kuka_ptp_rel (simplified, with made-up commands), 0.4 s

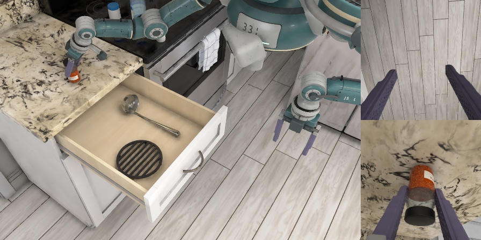R joints 35 38 22 56 -2 -79 37, 342 -605 230, 13 -48 -87, 97 26 0, 43. L joints 61 64 -80 137 70 -88 72, 225 200 236, 0 0 -100, 0 100 0, 80. Torso joints 682. Camera 883 273 999, -54 -39 -75, -57 82 -1

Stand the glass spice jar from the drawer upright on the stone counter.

R: PTP_REL {A1 0.03, A2 0.01, A3 0.00, A4 -0.04, A5 0.02, A6 0.06, A7 -0.01}
R: GRIP(66.0)
